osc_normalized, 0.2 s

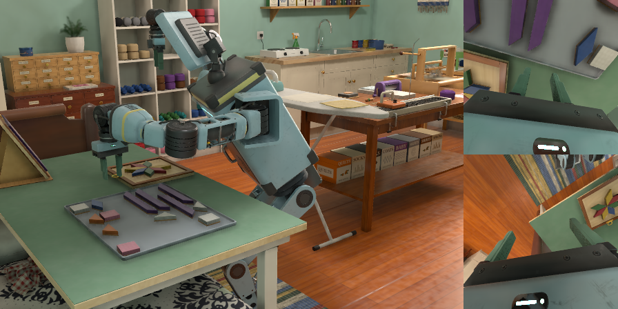R 293 -403 1196, 0 0 -100, 0 100 0, 110. L 562 188 903, 0 0 -100, 92 40 0, 41. Base. Camera 646 1889 1455, -28 -92 -28, -96 29 -1

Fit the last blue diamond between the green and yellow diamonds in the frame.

[0.000, 0.000, 0.000, 0.000, 0.000, 0.000, -1.00, 0.166, 0.287, -0.044, -0.011, 0.005, 0.239, 0.26, 0.000, 0.000, 0.000]
